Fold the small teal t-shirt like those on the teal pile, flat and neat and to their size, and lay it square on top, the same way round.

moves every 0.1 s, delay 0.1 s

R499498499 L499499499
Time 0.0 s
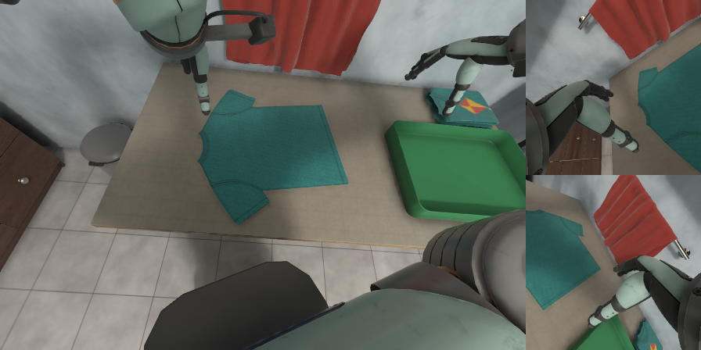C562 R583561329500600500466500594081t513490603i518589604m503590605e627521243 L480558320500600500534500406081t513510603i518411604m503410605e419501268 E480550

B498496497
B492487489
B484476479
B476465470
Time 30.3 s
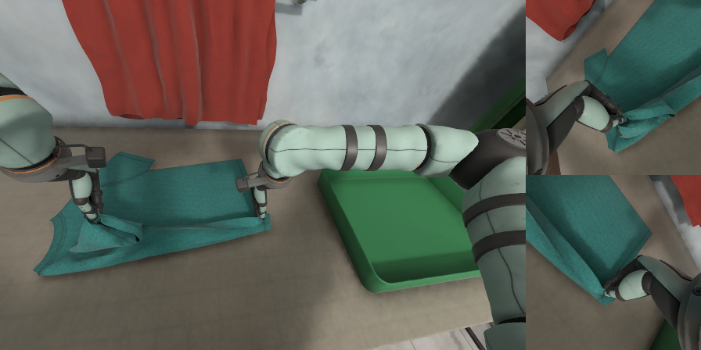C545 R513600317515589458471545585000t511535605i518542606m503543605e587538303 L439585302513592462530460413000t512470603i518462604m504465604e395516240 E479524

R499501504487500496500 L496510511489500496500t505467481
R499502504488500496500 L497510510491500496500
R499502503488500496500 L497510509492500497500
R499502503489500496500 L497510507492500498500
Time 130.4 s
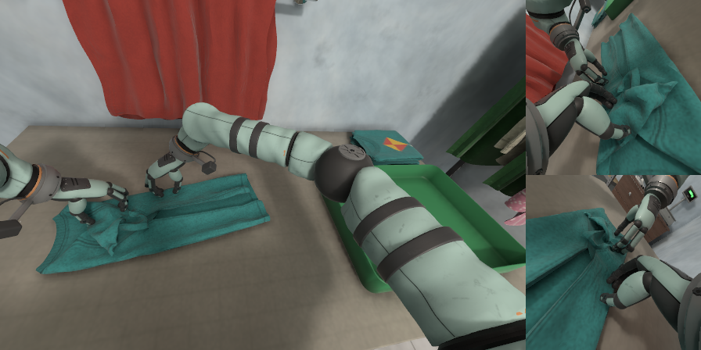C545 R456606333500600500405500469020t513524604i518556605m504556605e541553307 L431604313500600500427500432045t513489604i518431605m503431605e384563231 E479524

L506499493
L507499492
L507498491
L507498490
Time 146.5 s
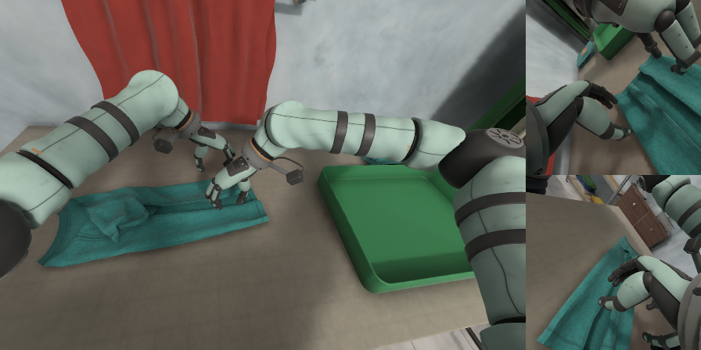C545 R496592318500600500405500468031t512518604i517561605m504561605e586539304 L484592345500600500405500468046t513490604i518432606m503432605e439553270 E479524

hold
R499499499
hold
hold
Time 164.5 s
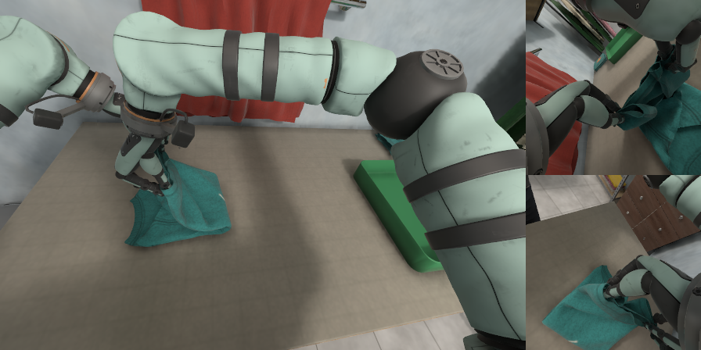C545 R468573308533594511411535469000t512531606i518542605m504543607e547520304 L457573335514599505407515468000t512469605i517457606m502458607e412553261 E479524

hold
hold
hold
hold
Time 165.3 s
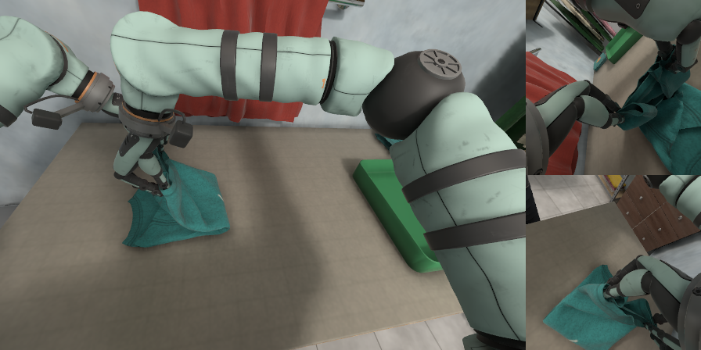C545 R467573308533594511411535469000t512531606i518542605m504543607e545520303 L456573335514599505407515468000t512469605i517457606m502458607e410553260 E479524

hold
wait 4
R499500498501500499500 L499500498501500499500
R498502497501500497500 L498501497501500497500
R496503497501500496500 L497502497501500496500
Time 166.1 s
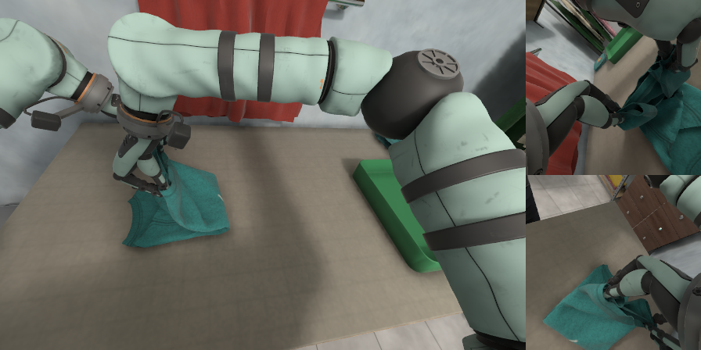C545 R466574307535593512412537470000t512531606i518542605m504543607e543520303 L456573335516599506407517468000t512469605i517457606m502458607e409554260 E479524

R496503497502500496500 L497503497502500495500
R496503497502500496500 L497504497502500495500
R495504497502500495500 L496505497502500495500
R495505496502500495500 L496505497502500495500
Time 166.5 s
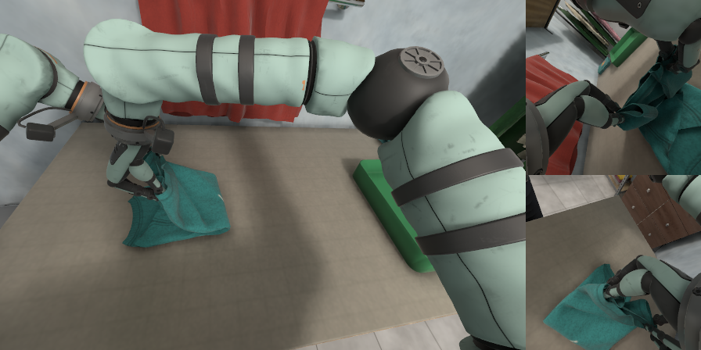C545 R464576307541590514415544471000t512531606i518542605m504543606e538520301 L454576334524597508408525468000t512469605i517457606m502458607e407559257 E479524

R495506496502500495500 L495506497502500495500
R495506497503500494500 L495506497502500495500
R494507496503500494500 L495507496502500494500
R493508495502500495500 L495508496502500494500
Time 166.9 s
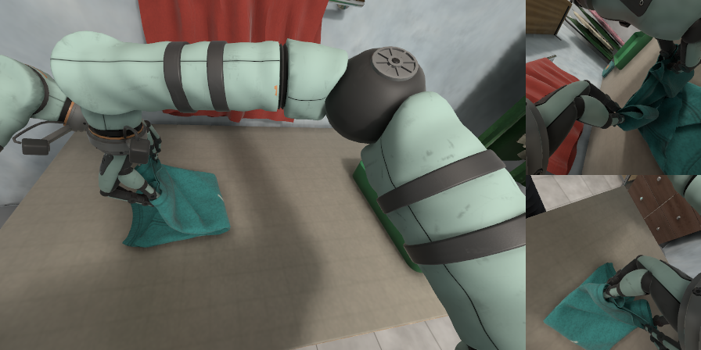C545 R462579306548586517419551472000t512531606i518542605m504543606e533520300 L452578334530595511410532469000t512469605i517457606m502458607e405562256 E479524

R493508496502500495500 L495508496502500495500
R494509496502500494500 L495508497502500495500
R494509495502500495500 L494510496502500495500
R494509496502500495500 L494510496501500495500
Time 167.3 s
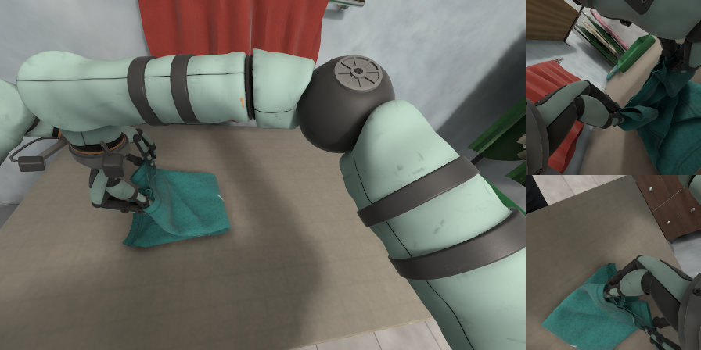C545 R459583304555581519423558474000t512531606i518542605m504543606e525522297 L450583333538591514414541470000t512469605i517457606m502458607e404568252 E479524

R494510496502500495500 L495510496501500495500
R494510496502500495500 L495510497502500495500
R495510496502500495500 L495511497502500496500
R496510497502500496500 L496510497501500496500
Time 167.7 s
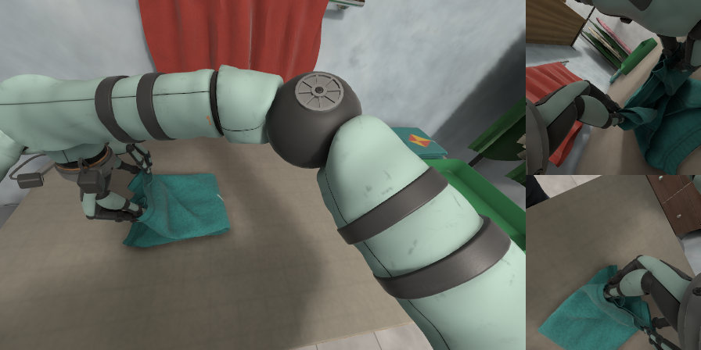C545 R456588303563575521429566476000t512531606i518542605m504543606e516526292 L447589332546587516417548472000t512469605i517457606m502458607e403575249 E479524

R496510497502500496500 L497510497501500496500
R497510497502499496500 L497510497502500497500
R497510497502499497500 L497510497501500497500
R497509497502500497500 L498509497501500497500
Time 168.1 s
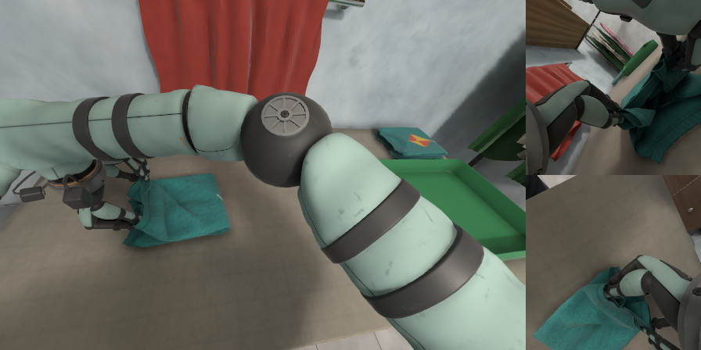C545 R454593302566571523433570477000t512531606i518542605m504543606e511529290 L445593331550585518420553472000t512469605i517457606m502458607e403578248 E479524

R498509498501500497500e489518494 L499509497501500498500
R498508498501500498500 L499508498501500498500
R499508498501500498500 L499507498501500498500
R499507498501500498500 L499506498501500498500
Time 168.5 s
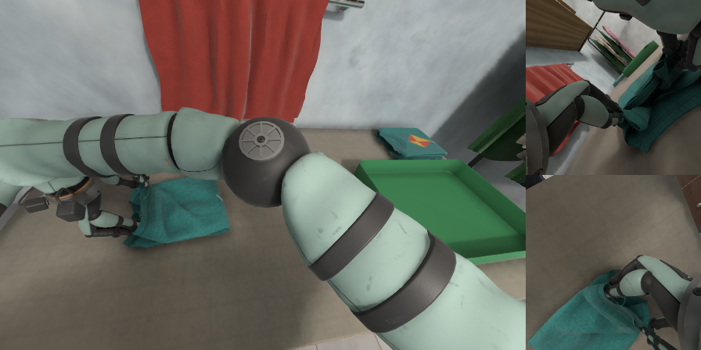C545 R453598302569568524436573478000t512531606i518542605m504543606e507535288 L444598331553582519422557473000t512469605i517457606m502458607e404581246 E479524

R500505498501500498500 L499505498
R501502499
L501499499500500500500
hold
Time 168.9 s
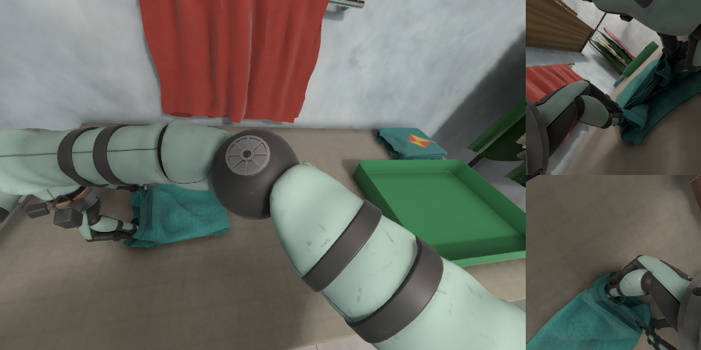C545 R452600302571566525438575479000t512531606i518542605m504543606e505537286 L444600330555581519423558474000t512469605i517457606m502458607e405583246 E479524

hold
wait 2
R502499498 L503499499
Rt502520494i499491496m500496497 L504500500t502486495i500508497m502505497
R502500498t501505497i500505500m500506498 L504500500t501498498i500496500m501494499
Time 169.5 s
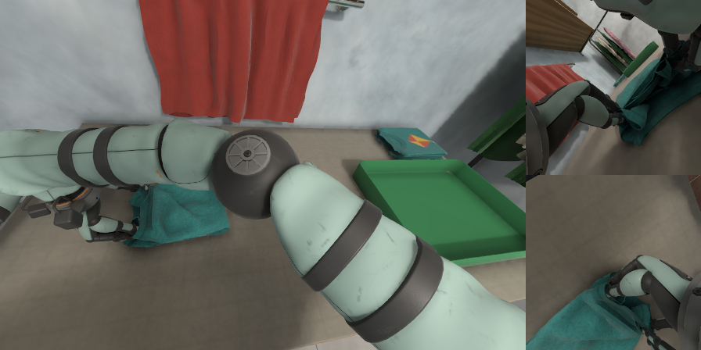C545 R452600301571566525438575479000t512531606i518542605m504543606e505537286 L444600330555581519423558474000t512469605i517457606m502458607e405583246 E479524

Rt501492498i500513500m500513500 L503500500t500509500i500488500m501486499
Rt501488498i500517500m500514499 Lt500511500i499486500m500484500
Rt501486498i500514499m500512500 L502498499t500513500i500486499m500486499
Rt500492499i500507499m500505499 Lt500507500i500493499m500494499
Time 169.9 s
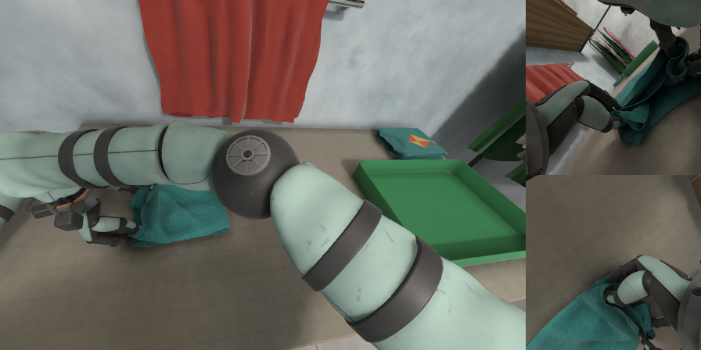C545 R452601301571566525438575479021t513523604i518558606m504557605e505537286 L445601331555581519423558474021t513477605i518444606m503443606e406583246 E479524

Rt500497500i500501500m500502500 Lt500502500m500499499
R502499499i500499500
Rt500502500i500501500 Li500501500
Rt500507499i500498499m500499499
Rt501511498i500496499m500497499
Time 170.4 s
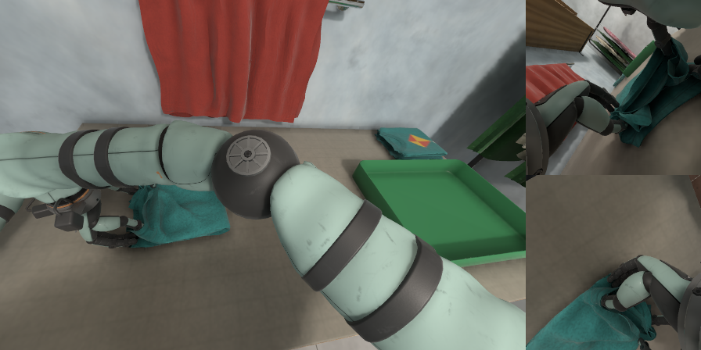C545 R452601301571566525438575479026t513521604i518559605m504559605e505537286 L445601331555581519423558474025t513480605i518442605m503442605e406583246 E479524

Rt501512497i500493499m500496499
Ri500495499
Rt500503500i500498500
Rt500498501
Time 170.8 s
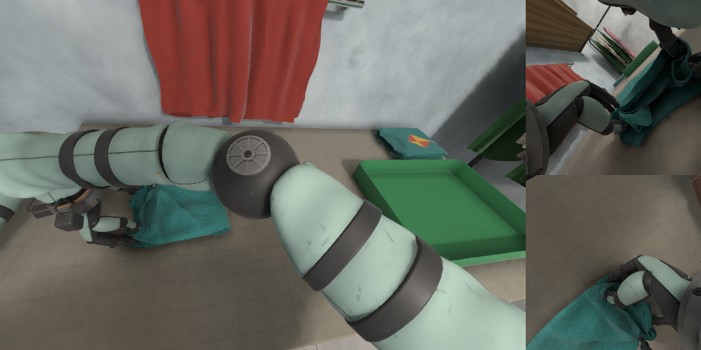C545 R452601301571566525438575479010t514532602i518553604m504555604e505537286 L445601331555581519423558474025t513479605i518442605m503442605e406583246 E479524

Rt499496502i500502501m500500501
Rt499496502e500508501
Rt499496501i500502501e500513502
Re500516502
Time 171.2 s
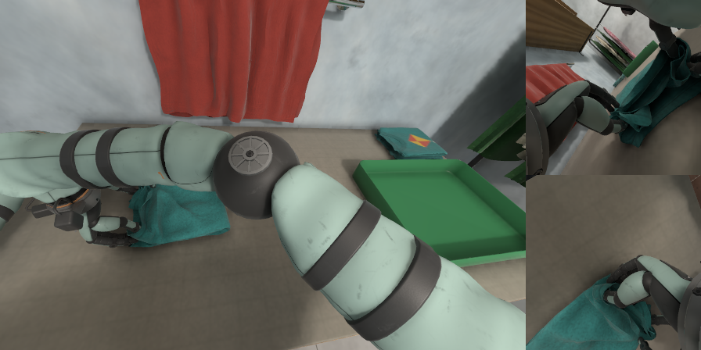C545 R452601301571566525438575479014t513528604i518555605m504555605e506539287 L445601331555581519423558474025t513479605i518442605m503442605e406583246 E479524

Rt500499500m500499500e500518502
R501498498e499519501 L501498498
R498497498e495514496 L498497498
R495496497t500499500e491508491 L495496497
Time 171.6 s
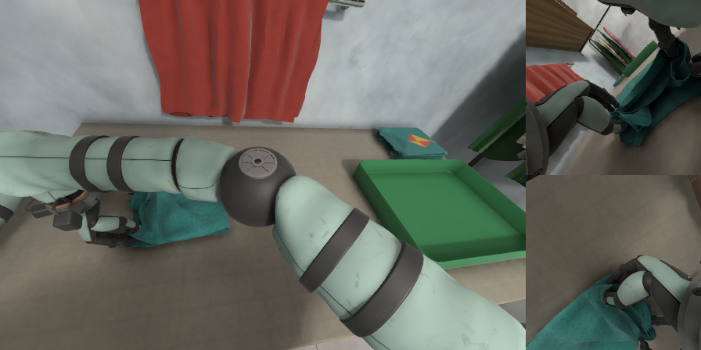C545 R451600301571566525438575478015t513527604i518556605m504554605e506545287 L444601330555581519423558474025t513479605i518442605m503442605e405583246 E479524

R493494496e488506488 L493495496
R493495496500500500500e488505487 L492494495
R497496498e492504491 L491493495
Re496503496 L492493496
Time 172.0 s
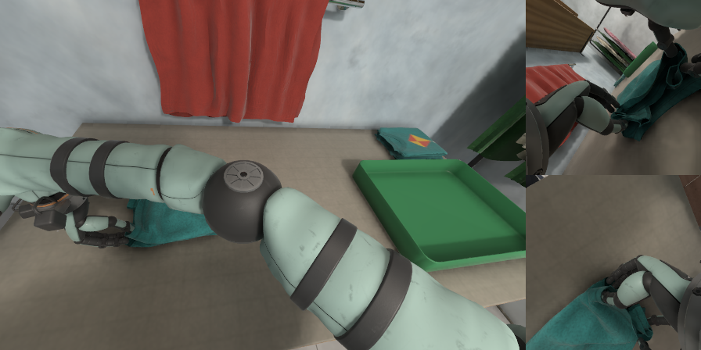C545 R448599300571566524438575478016t513526604i518556605m504554605e502547284 L440599329555581519423558474025t513479605i518442605m503442605e403582245 E479524

hold
hold
L501498499
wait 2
R503498498
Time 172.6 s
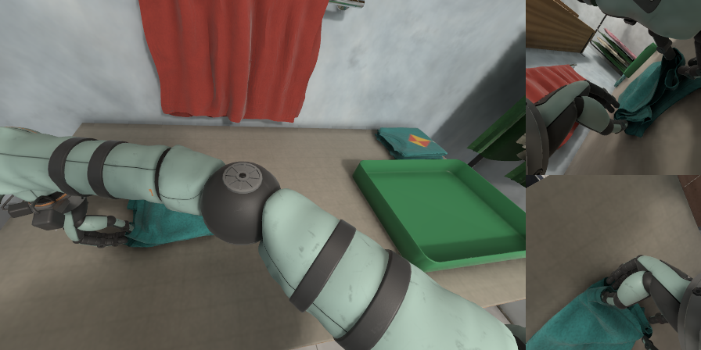C545 R448599300571566524438575478016t513526604i518556605m504554605e502547284 L439598329555581519423558474025t513479605i518442605m503442605e403582245 E479524

hold
hold
hold
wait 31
R500498499499500502500 L499497498
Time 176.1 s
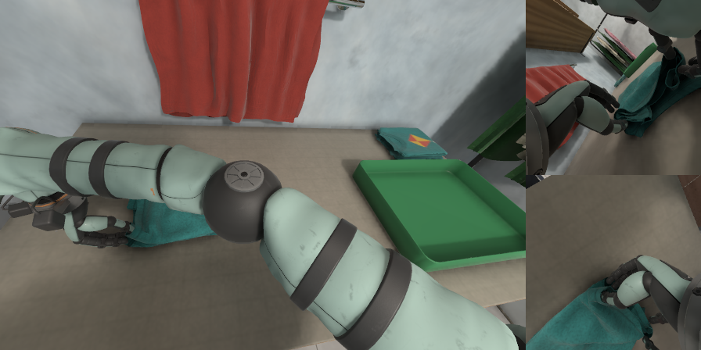C545 R448599300571566524438575478016t513526604i518556605m504554605e503546284 L439598329555581519423558474025t513479605i518442605m503442605e403582245 E479524

R499498498499500503500 L497495497499500501500
R498498497499500504500 L496494497499500502500
R498498497498500506500 L495494497499500503500
R498498497498500507500 L495493497499500503500
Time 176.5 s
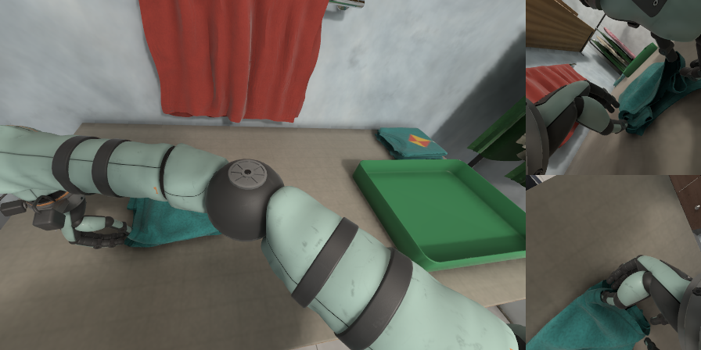C545 R447599299568570523434572477016t513526604i518556605m504554605e504546285 L437597328553583518422556473025t513479605i518442605m503442605e402581244 E479524

R497498497498500507500 L496491498499500503500
R497498498497500507500t500495501i500502500m500503501 L496490498499500503500
R497497497497500507500t500494501m500504501 L497490498499500503500
R498497497498500506500m500504500 L498492498499500503500
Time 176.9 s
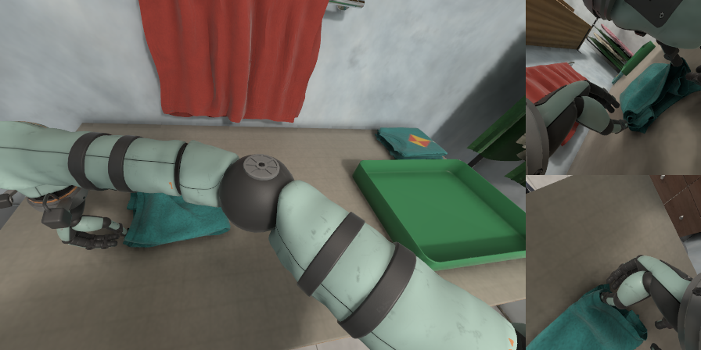C545 R445599298560577520427563474019t513525604i518557605m504555605e507547288 L434594327550585517420552472025t513479605i518442605m503442605e400578244 E479524

L500495499
R501498499500500501500
hold
hold
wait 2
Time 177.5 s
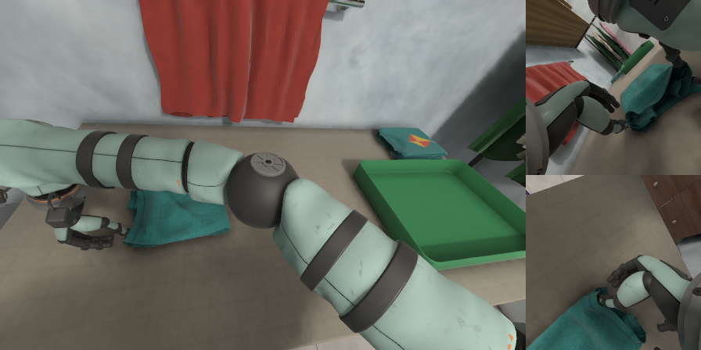C545 R444599298557580520424560474025t512521605i518558605m504558605e508547290 L434593327548586516418550472025t513479605i518442605m503442605e399577245 E479524

hold
Re498512497
Re497522496
Re496525494
R502499499e495525491
